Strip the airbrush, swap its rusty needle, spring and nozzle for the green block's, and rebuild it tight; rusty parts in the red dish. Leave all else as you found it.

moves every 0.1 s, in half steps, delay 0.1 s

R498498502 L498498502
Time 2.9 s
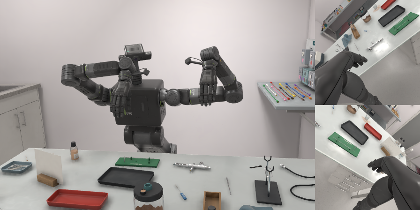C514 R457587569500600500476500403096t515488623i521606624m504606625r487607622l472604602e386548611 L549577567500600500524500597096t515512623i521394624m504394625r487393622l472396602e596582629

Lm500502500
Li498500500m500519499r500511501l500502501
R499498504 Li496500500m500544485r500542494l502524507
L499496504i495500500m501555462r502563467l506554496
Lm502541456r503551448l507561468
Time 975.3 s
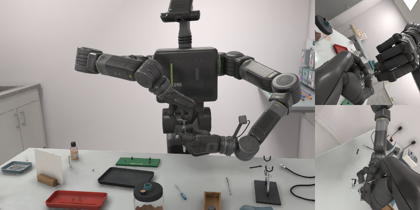C514 R519579481505600503600495501000t518536606i519554608m507544564r490541557l479540552e432522522 L516583483429479567569498572000t518464606i519445608m507455562r489457555l477458551e617557513

R496500502499574503500e508404534
R499500503499572503500
R499498503499560503500r500502499l500501500
R501498502498550501500e581390530
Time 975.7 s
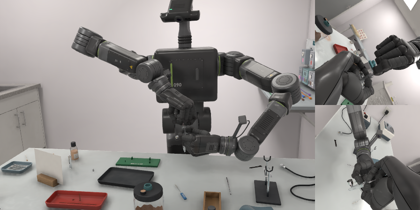C514 R518579480504600500587497451000t518536606i519554608m507545562r490541557l478541551e433503529 L516583483429479567569498572000t518464606i519445608m507455562r489457555l477458551e617557513

R498498501500544500500
R496498502501542502500t500504499i501495497e599416531
R497498503501538502500t500502499i501497498m500500501e560456517
R497500503501536502500r500500501e513492501
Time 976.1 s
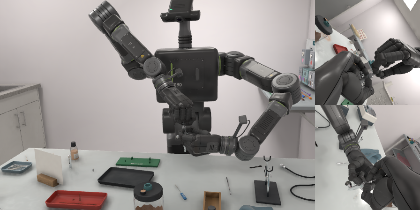C514 R518579480503600498567497426000t518536606i519554608m507545562r490543556l478542551e451483536 L516583483429478567569498572000t518464606i519445608m507455562r489457555l477458551e617557513

R496500502500536500500m500500502l501499501e486514489
R496500502500542500500r500499501e479526483
R497498503498554501500t500502499e482534475
R498496505498566501500t500503499i500496498r500500501e494538467
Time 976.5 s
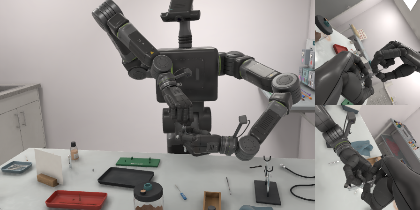C514 R517579480502600498545498411000t517536606i519554607m507545564r490543557l479541552e451484535 L516583483429479567569498572000t518464606i519445608m507455562r489457555l477458551e617557513

R500496504498572501500e510540463
R500498504499574503500t501505498i501495497m500500499r500501499l500501500
R499500503499574503500i501494497l500501499e555514471
R500496504499570503500i501495497e546526466
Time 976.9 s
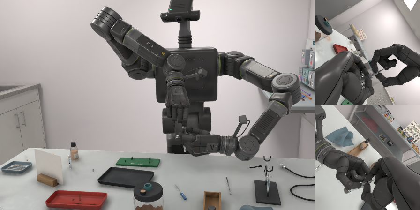C514 R517579481500600497498497400000t517536606i519554607m507545564r490543558l479541552e453490528 L516583483429479567569498572000t518464606i519445608m507455562r489457555l477458551e617557513

R498498505499558503500t501504498i501496498m500500499e528542464
R497500503499540503500e516540471
R497498503501520502500t500504498r500500499
R497498503t500502499i500497498
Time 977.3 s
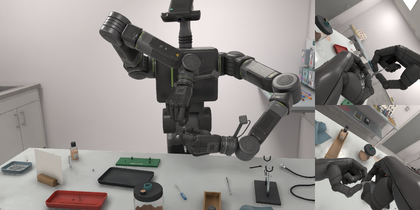C514 R517579481497600497458496410000t518536606i519554607m507545563r490543557l478542551e460497522 L516583483429479567569498572000t518464606i519445608m507455562r489457555l477458551e617557513

Rm500500501r500500501l500500501
Rm500500502
Ri500498499
R498498501t500501500i500499500m500500499r500500499
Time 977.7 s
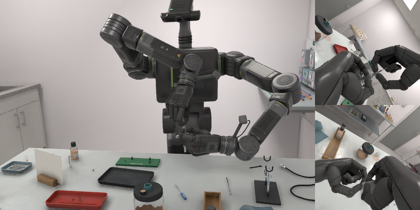C514 R517579481496600497455496411000t517535606i519553607m507545564r490543557l478542552e461497521 L516583483429479567569498572000t518464606i519445608m507455562r489457555l477458551e617557513

R498498501503496501500t500499500i500501500l500500499
R498498501503484501500
R496498502503470501500t500498500i500502500
R496498502502448499500t500497500i500502500
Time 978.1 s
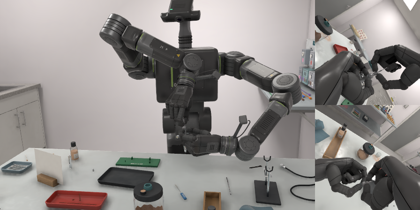C514 R517579481496600499459497409001t517534606i519555608m507545563r490543556l478542551e460497522 L516583483429479567569498572000t518464606i519445608m507455562r489457555l477458551e617557513

R498498501502426495500t500495500i499505500m500500501
R500498500504410494500t500497500i499507500m500499505r500498504l500500503e407524522
R500498500502400495500t500500501m500499506r500499504l501498505
R500498500500406496500t500502500m500500506r500500505l501497505e423528523
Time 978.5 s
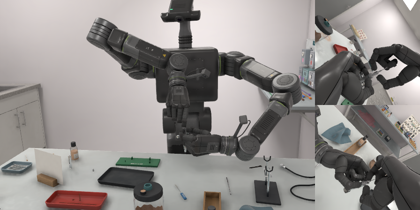C514 R517579481498600500507500400007t517530606i518559608m507544564r490542557l478542552e445501525 L516583483429479567569498572000t518464606i519445608m507455562r489457555l477458551e617557513

R500498500502416495500m499500506r500499504l501498504e446516522
R502498499502426495500m499500505r500499505l500499504
R504496500500430496500m500500502r500498503l500500502
R504496500500432496500m500500502r500500502l500500502e463574490
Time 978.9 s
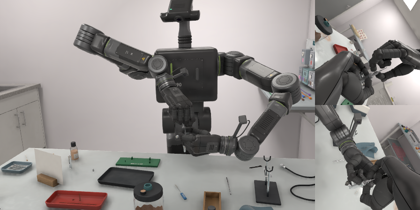C514 R517579480501600501563500422007t517531606i518563608m506544572r490541563l479539558e433505529 L516583483429479567569498572000t518464606i519445608m507455562r489457555l477458551e617557513

R503498501500432496500r500500501e467608480
R501500502503428497500e482628473
R501500502501418497500e508624468
R501500502500408496500
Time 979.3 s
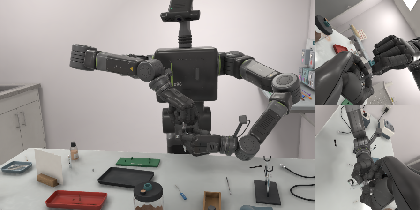C514 R518579480503600503592498461007t517531606i518563608m506543574r490540565l478539560e427524525 L516583483429479567569498572000t518464606i519445608m507455562r489457555l477458551e617557513

R504498505502402495500
R505496507502396495500
R505498507502392495500
R504498505502390495500e611500455
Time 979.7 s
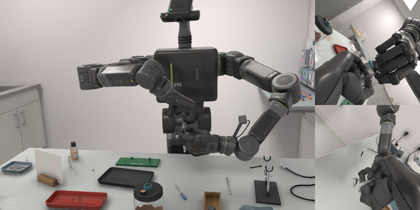C514 R518579481503600507596495527007t517531606i518563608m506543574r490540566l478539560e437539518 L516583483429479567569498572000t518464606i519445608m507455562r489457555l477458551e617557513

R502498505501392497500 Lt503481489
R502496505501398497500e615480473
R501498506501412497500
R498496505499428498500e578470489
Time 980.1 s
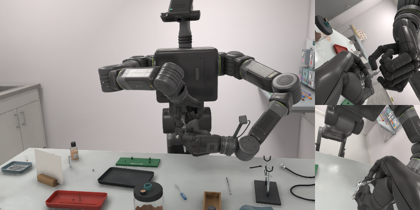C514 R519579481501599511550490586007t517531606i518563608m506543574r490540566l478539560e459539510 L516583483429479567569498572000t518464606i519445608m507455562r489457555l477458551e617557513

R498498505500436500500e574442498
R497498503500440500500e575420506
R497498503499442498500e576416514
R496498502499458498500e557446514
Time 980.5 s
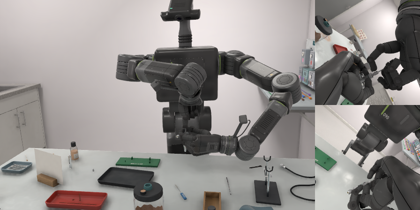C514 R519579482498599511505489599007t517531606i518563608m506543574r490540566l478539560e474528509 L516583483429479567569498572000t518464606i519445608m507455562r489457555l477458551e617556513

hold
hold
hold
hold
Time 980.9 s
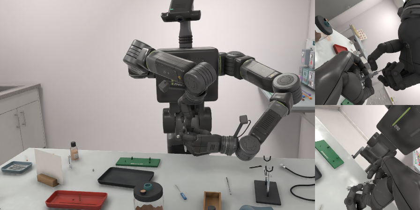C514 R519579482497599511486489598007t517531606i518563608m506543574r490540566l478539560e481521511 L517583483429479567569498572000t518464606i519445608m507455562r489457555l477458551e617557513

R500498504499502498500t500501500i500499500
R500496504496504495500t500505500i500495500
R497496503497506497500
R496496502499510498500i500495500e485514496
